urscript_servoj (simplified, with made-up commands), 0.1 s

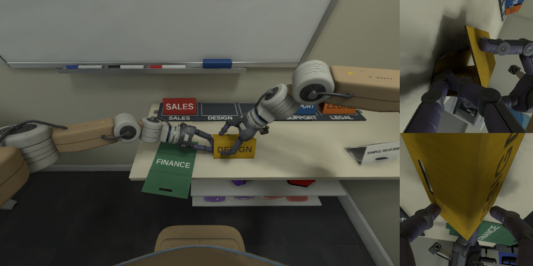R joints 96 32 -100 101 -51 6 -21, 430 -85 804, 8 51 -86, -99 -1 -10, 63, tips 0 -41 146, 0 38 147. L joints 70 24 -93 84 -17 19 -102, 425 -64 800, 2 -93 -36, 34 -33 88, 0, tips 0 -19 140, 0 -27 158. Torso joints 377. Base. Head 0 50. Camera 112 0 1241, 64 0 -77, 0 -100 0
right: servoj([1.6820, 0.5573, -1.7377, 1.7612, -0.8877, 0.1131, -0.3710])
right: rq_move(128)
right: set_thumb([0.000, -0.041, 0.146])
right: set_index([0.000, 0.038, 0.147])
left: servoj([1.2296, 0.4139, -1.6197, 1.4671, -0.2961, 0.3341, -1.7732])
left: rq_move(255)
left: set_thumb([0.000, -0.019, 0.140])
left: set_index([0.000, -0.027, 0.158])
set_torso([0.377])
set_base([0.000, 0.000, 0.0000])
set_head([-0.0017, 0.8737])

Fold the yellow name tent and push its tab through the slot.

right: servoj([1.6691, 0.5602, -1.7414, 1.7700, -0.8803, 0.1009, -0.3732])
right: rq_move(132)
right: set_thumb([0.000, -0.040, 0.146])
right: set_index([0.000, 0.035, 0.146])
left: servoj([1.2357, 0.4056, -1.6268, 1.4611, -0.3105, 0.3268, -1.7693])
left: rq_move(254)
left: set_thumb([0.000, -0.041, 0.123])
left: set_index([0.000, -0.020, 0.158])
set_head([-0.0034, 0.8741])
